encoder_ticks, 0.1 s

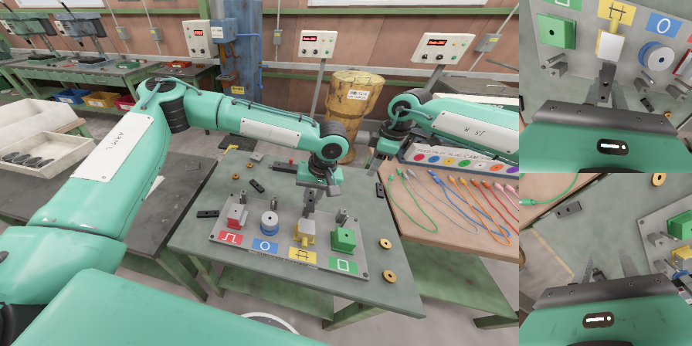R joints 102 41 -99 89 -81 89 -27, 649 -244 172, 0 1 -100, -96 27 0, 51. L joints 102 11 -100 102 100 -81 -90, 492 -55 136, -1 0 -100, -4 100 1, 22. Torso joints 582. Base. Camera 136 18 558, 70 17 -69, 24 -97 0
3209,2520,923,3060,1128,3060,1737,51,3210,2179,915,3204,3190,1127,1027,22,582,0,0,2048

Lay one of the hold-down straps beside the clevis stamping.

3209,2520,923,3061,1128,3059,1738,51,3201,2176,912,3210,3178,1137,1012,0,583,0,0,2048
